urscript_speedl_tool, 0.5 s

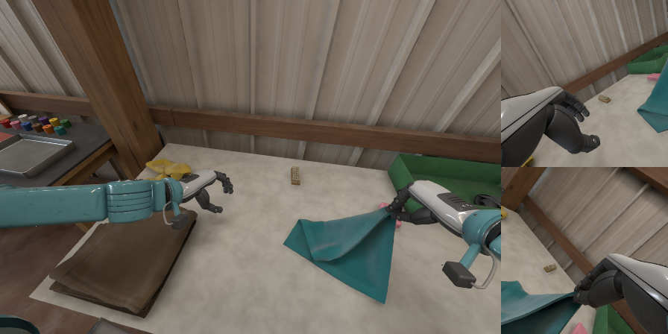R 314 352 251, -4 91 41, -9 -41 91, 0, tips 15 37 126, 22 49 125, 5 45 124. L -72 404 322, 44 89 13, -37 31 -88, 40, tips 15 -20 125, 21 -75 126, 4 -74 125. Base. Head 18 42. Camera 580, 0 67 74, 100 0 0

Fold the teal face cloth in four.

speedl(in_tool([0.033, 0.088, -0.082, -0.12, -0.03, 0.09]), a=5) # right
rq_move(255) # right
set_thumb([0.000, 0.000, 0.000]) # right
set_index([0.000, 0.000, 0.000]) # right
set_middle([0.000, 0.000, 0.000]) # right
speedl(in_tool([-0.024, -0.010, -0.050, -0.09, 0.30, -0.04]), a=5) # left
rq_move(149) # left
set_thumb([0.000, 0.000, 0.000]) # left
set_index([0.000, 0.000, 0.000]) # left
set_middle([0.000, 0.000, 0.000]) # left
set_base([0.000, 0.000, 0.000])
set_head([0.00, 0.00])
